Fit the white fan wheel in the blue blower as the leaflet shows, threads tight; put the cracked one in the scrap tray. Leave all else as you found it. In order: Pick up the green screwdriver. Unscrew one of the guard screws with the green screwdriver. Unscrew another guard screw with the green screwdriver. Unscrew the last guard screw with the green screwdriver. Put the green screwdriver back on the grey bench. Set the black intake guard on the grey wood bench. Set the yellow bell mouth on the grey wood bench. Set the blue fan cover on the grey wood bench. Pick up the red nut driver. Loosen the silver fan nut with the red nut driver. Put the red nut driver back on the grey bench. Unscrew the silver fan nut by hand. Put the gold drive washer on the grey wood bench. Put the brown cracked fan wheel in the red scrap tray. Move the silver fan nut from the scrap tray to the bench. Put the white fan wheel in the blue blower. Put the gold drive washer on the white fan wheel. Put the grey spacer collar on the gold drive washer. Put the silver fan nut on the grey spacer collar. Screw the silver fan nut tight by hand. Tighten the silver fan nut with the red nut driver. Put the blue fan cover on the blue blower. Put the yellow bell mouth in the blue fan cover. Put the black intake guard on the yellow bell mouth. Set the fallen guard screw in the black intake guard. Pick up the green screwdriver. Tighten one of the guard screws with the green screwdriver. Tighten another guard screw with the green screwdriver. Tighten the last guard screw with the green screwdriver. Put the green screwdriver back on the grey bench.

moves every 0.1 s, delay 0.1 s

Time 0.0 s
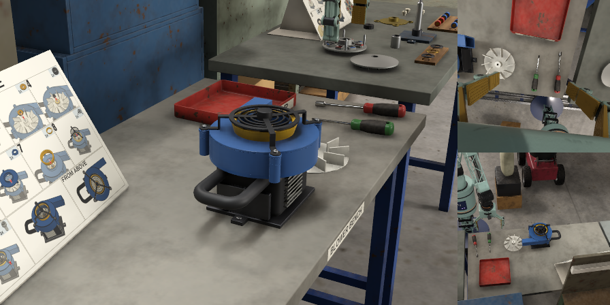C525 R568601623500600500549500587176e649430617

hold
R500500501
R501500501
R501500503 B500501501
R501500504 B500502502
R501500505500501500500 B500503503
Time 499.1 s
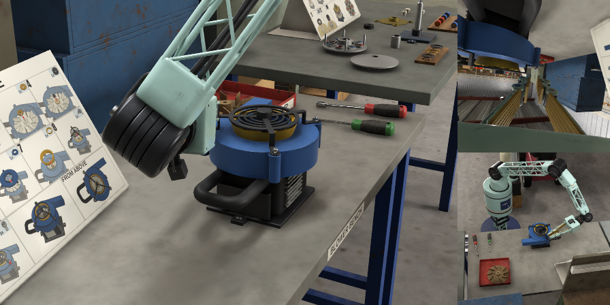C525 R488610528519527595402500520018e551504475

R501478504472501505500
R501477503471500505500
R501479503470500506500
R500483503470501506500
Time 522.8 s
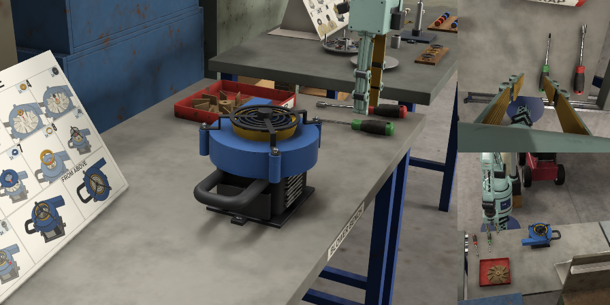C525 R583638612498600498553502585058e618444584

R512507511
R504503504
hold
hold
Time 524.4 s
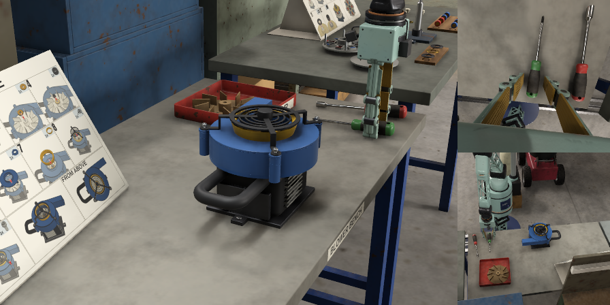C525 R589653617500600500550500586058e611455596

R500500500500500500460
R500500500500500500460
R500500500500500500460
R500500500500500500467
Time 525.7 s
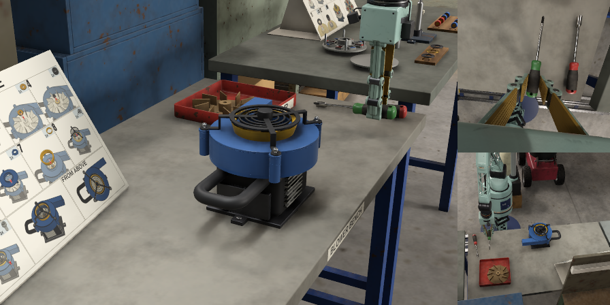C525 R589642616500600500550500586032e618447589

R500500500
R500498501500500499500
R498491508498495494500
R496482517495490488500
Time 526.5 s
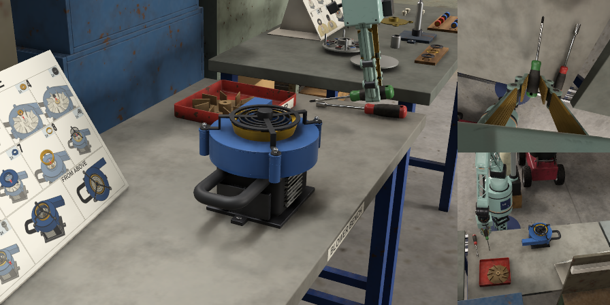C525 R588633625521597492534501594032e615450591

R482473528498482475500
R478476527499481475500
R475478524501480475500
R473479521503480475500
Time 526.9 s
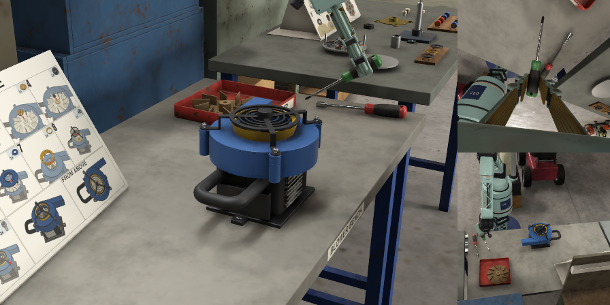C525 R581622637551586495509501600032e599461593

R470481518504481474500
R468482515506481474500
R466485511507480475500
R465487506509479476500
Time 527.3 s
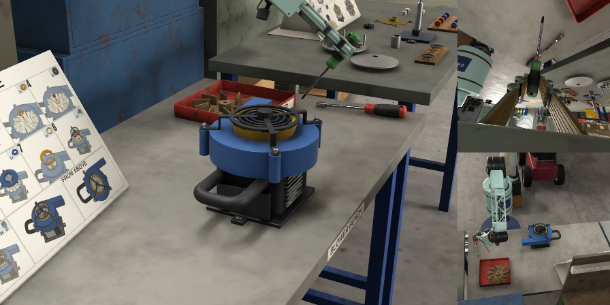C525 R569613645575564512484500599032e579478590

R465491502510479476500
R465494498511480476500
R467499493513480477500
R468504489514480478500
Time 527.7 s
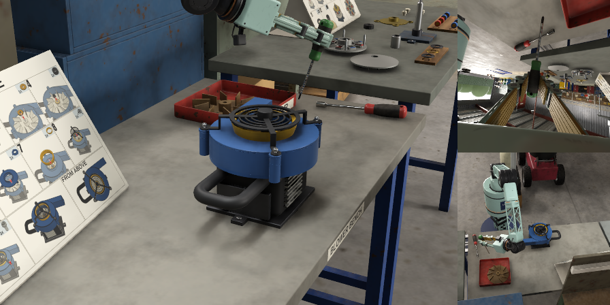C525 R555609647585536539458500591032e561495579

R471510485515480479500
R473515484514481481500
R481521487511485486500
R489524492506491491500
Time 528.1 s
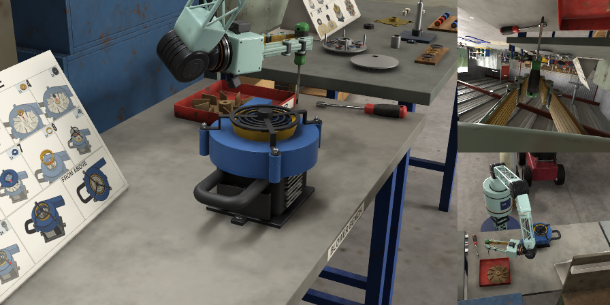C525 R543612642577503564436499577032e546515567

R496517497503496496500
hold
hold
hold
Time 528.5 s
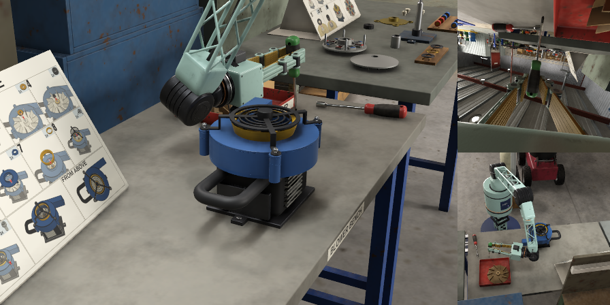C525 R540619639571492570430500571032e541525563

R500501500
R500503500
R500505500
R500506500
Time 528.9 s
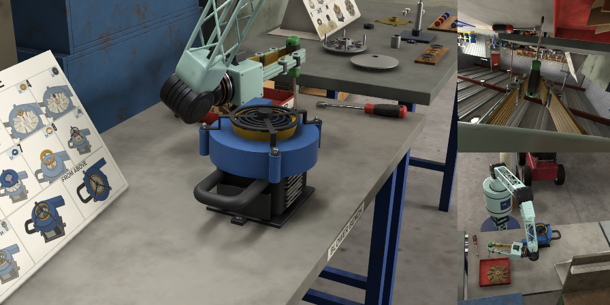C525 R540619639571494570430500571032e541525563

R500506500
R500500500
hold
hold
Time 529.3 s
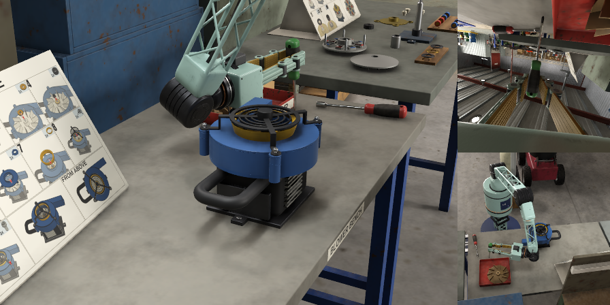C525 R540620639571493570430500571032e540527563

hold
hold
hold
R500502500
R500503500
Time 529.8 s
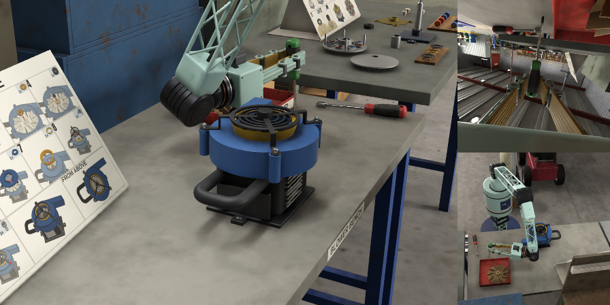C525 R540620639571493570430500571032e540526563

R500504500498500502500
R500503501496500504500
R500503501493500507500
R500503500490500509500
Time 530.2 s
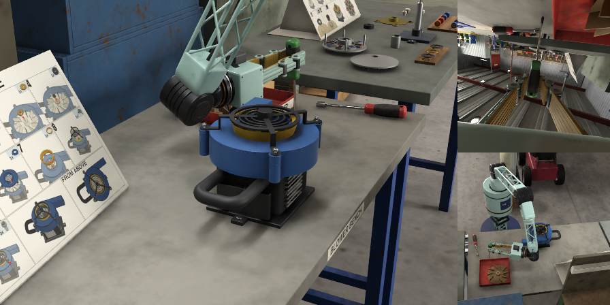C525 R540620639571495570430500571032e541525563

R501503500488501511500
R501503500486501512500
R500503501485501513500
R501503500485501513500
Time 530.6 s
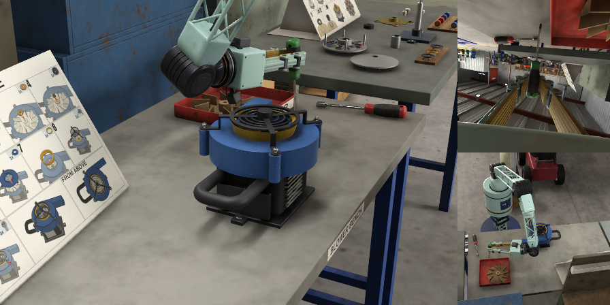C525 R540620640570515570429499571032e546511562

R501503500486501513500
R501503500486501513500
R500503501486501513500
R501503501485500513500
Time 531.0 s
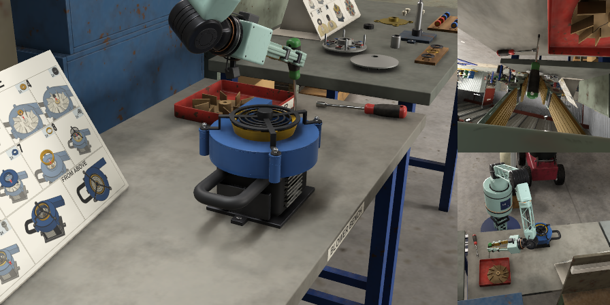C525 R540620640565540565430499571031e556493563

R501503501486500513500
R501503500486500513500
R501504501486501513500
R501504501486501514500
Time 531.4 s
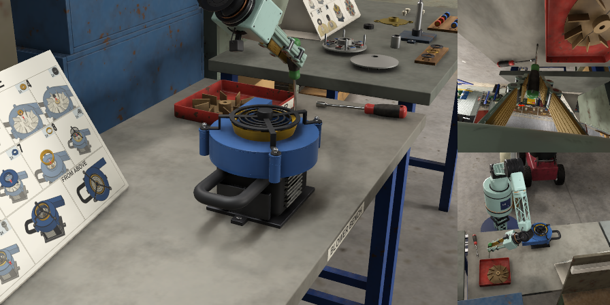C525 R540619640555563555429500571031e568478566

R502504501486500514500
R502504501486500513500
R502504502486500513500
R501504501485500513500
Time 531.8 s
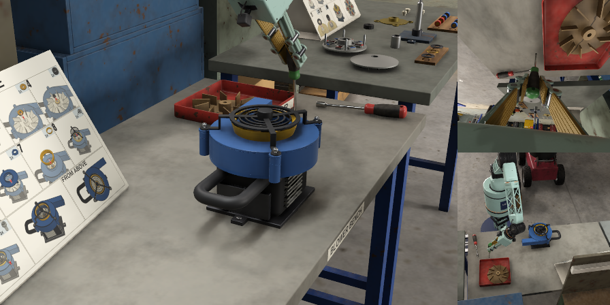C525 R541619640542581542430500571031e580466571

R502504501485500514500
R502504501485500514500
R502504502486500514500
R501504502486500514500
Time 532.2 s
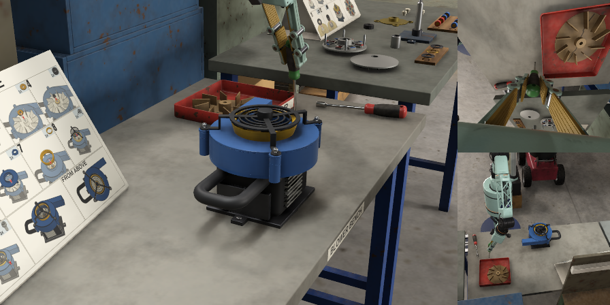C525 R541619641526593525430501571031e593458577

R501504501488500512500
R502504501490500510500
R501504501494500506500
hold
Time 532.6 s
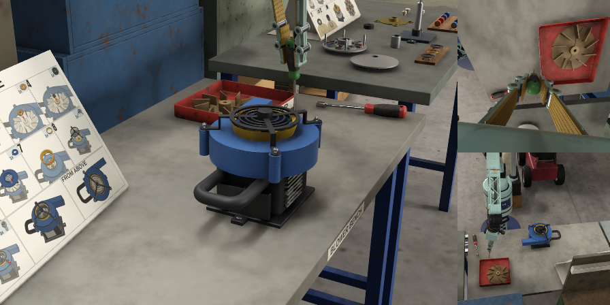C525 R542618641511599511429500571031e602454583

hold
hold
R503490502498500503500
R506477506495500505500
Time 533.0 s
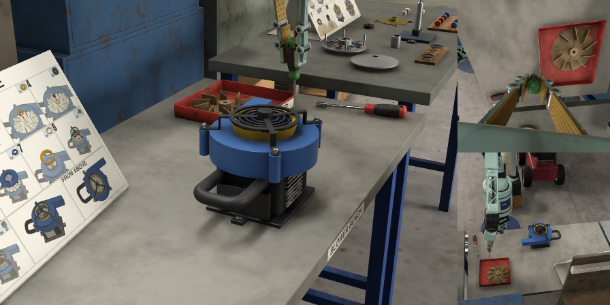C525 R542618641510599509429500571030e603453584

R510471509493500507500
R509477510493500507500
R506488506495500504500
hold
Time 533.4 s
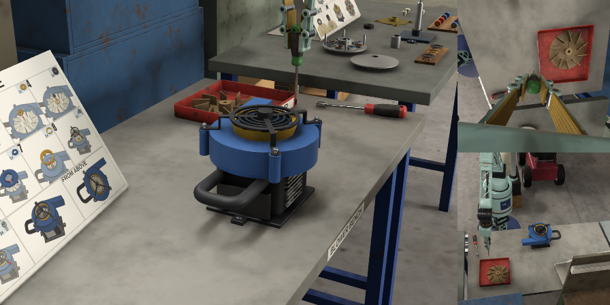C525 R545610644501600502429499571030e613448586

hold
hold
hold
R500494484500492500500
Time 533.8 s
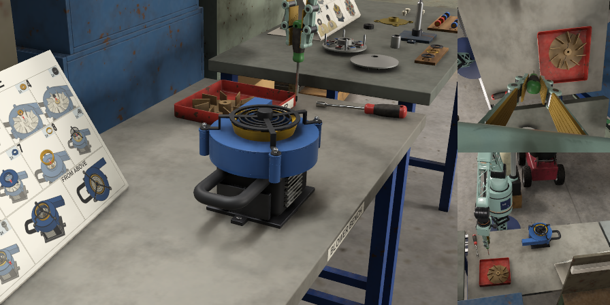C525 R545608645500600500429500571030e614448586

R500488467500482500500
R500482452501474500500
R499481448500471500500
R500480445499470499500
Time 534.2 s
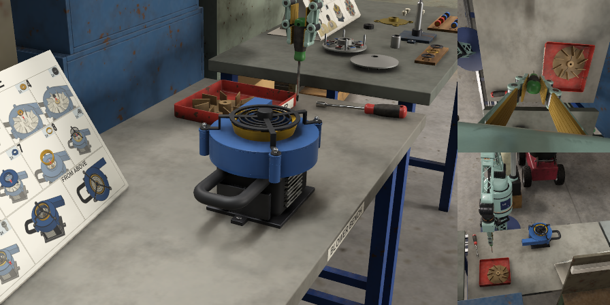C525 R545604633499600501416499554030e616442578

R500480445498469499500
R500480444498469499500
R499480445497469499500
R499480445497469499500
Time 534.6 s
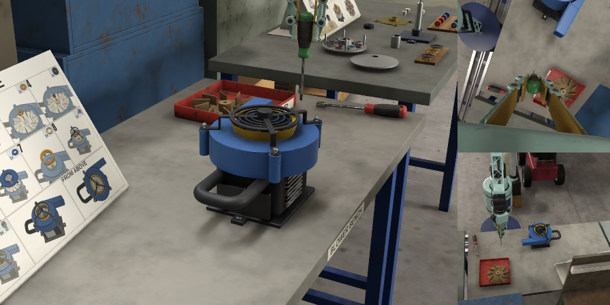C525 R544596611499600503401499512030e622434563

R500480445498469499500
R499480445498469499500
R499480444498469499500
R499481444497469499500
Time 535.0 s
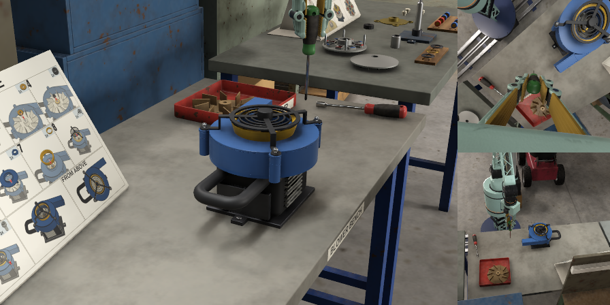C525 R544588588499600503405500468030e628429549

R500480444497469499500
R499480445498469499500
R499480445498469499500
R499481444497469499500
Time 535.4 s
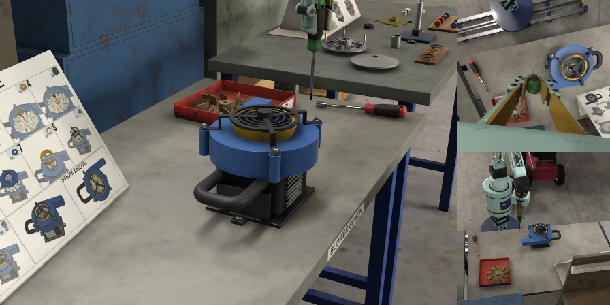C525 R543580565499600503429501430030e635424538

R499483447497471499500
R500497461497478499500
R500510477497487499500
R499513491497495500500
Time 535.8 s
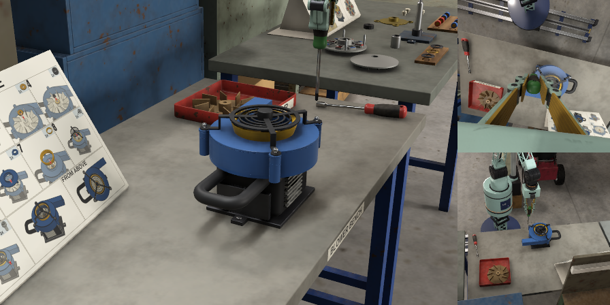C525 R543574544500600503462503408030e639422529

R499505497498499500500
hold
hold
hold
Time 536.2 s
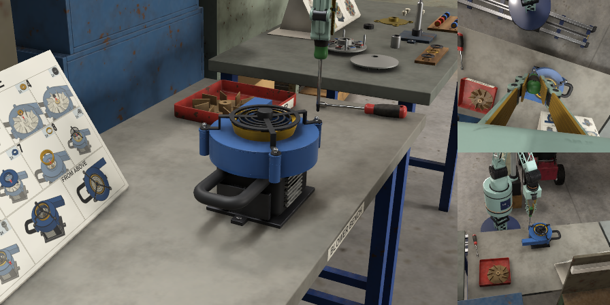C525 R542577542500600500466500406030e637423529

hold
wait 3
R500503500
R500506500
R499507500
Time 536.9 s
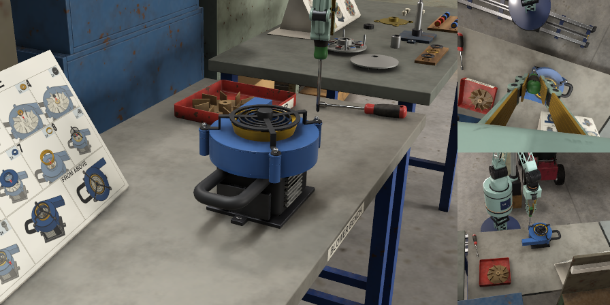C525 R542577542500600500466500406030e637423529

R500506500
R500505500
R500505500500503500500
R500503500500517500500
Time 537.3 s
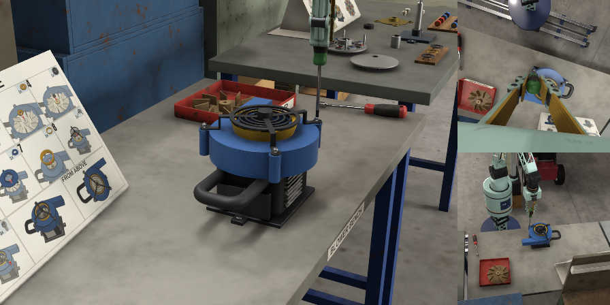C525 R542580542500600500466500406030e635424530

R500504500500533500500
R501504500500541500500
R501503500500543500500
R501502500500543500500
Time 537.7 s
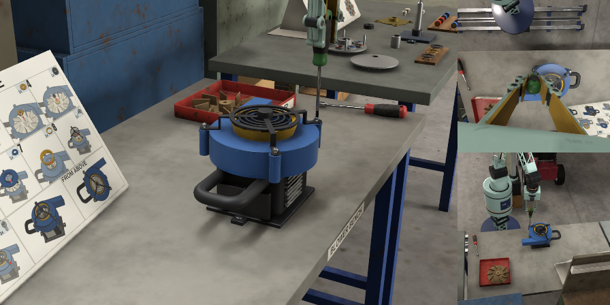C525 R542580542500600500433500426030e635424530

R501502499500543500500
R500502499500543499500
R500502499500543499500
R500502500499543499500
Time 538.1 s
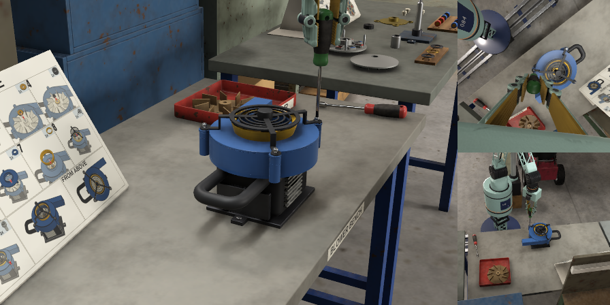C525 R542580542499600501402500479030e635424529

R501502500499543500500
R501502500499543500500
R501502499500543500500
R500502499500543500500
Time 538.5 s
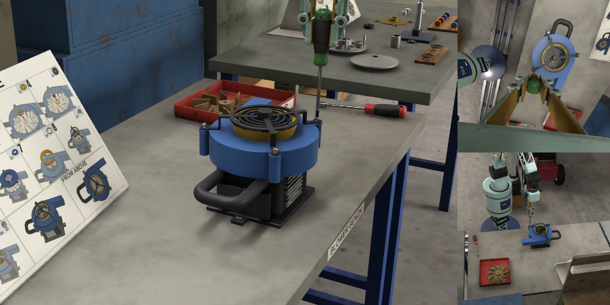C525 R542580542500600500408500540030e635424529

R500502499499543500500
R500502500499543500500
R500502500499543500500
R500502499499543500500
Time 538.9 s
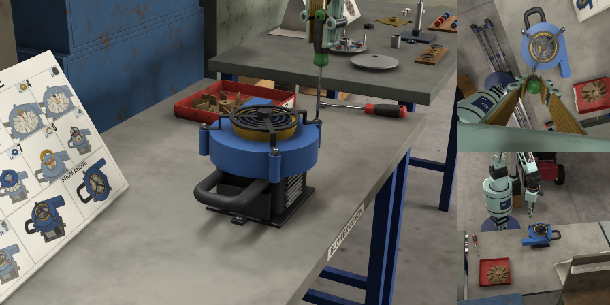C525 R542580542500600501448499586030e635424529

R500502499499543500500
R500502500499543500500
R500502500499543500500
R500502500499543500500
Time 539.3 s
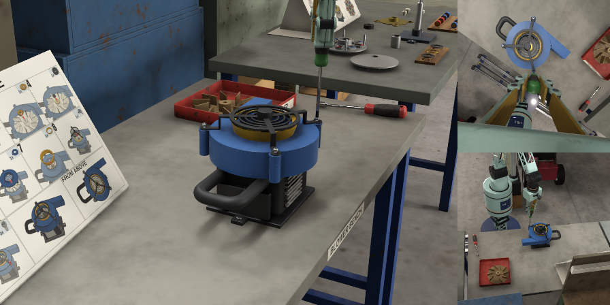C525 R542580542500600501508499600030e635424529

R500502499500543500500
R500502499500543500500
R500502500499543500500
R500502501499543500500
